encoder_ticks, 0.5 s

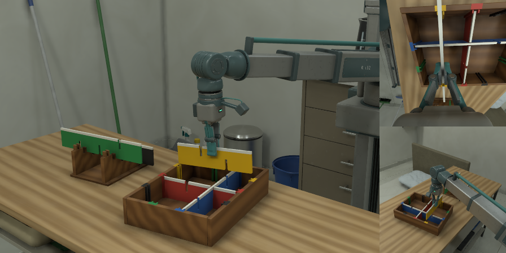R joints 11 98 153 153 3 -99 66, 792 -133 956, -1 5 -100, 97 23 0, 4. Torso joints 591. Base. Camera 1861 796 1470, -69 -66 -30, -68 73 -2
2172,3160,153,153,2078,924,2803,4,591,0,0,2048

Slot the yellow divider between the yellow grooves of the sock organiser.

2172,3145,152,152,2070,941,2802,0,591,0,0,2048
